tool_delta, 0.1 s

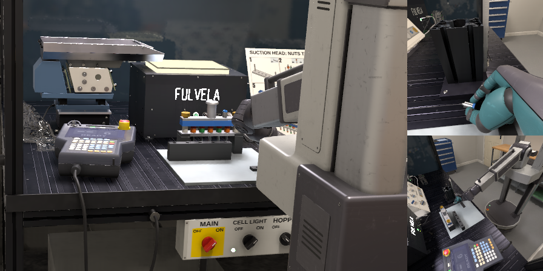R 251 495 1791, 3 77 64, 99 4 -9, 0, tips 15 37 121, 16 60 122, 6 34 81, -8 30 74, -17 31 65. Base. Camera 509, 1 23 97, 100 -6 0

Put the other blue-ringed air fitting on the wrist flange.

R500500500t502513494i502486496m501499496r500499496l501499496
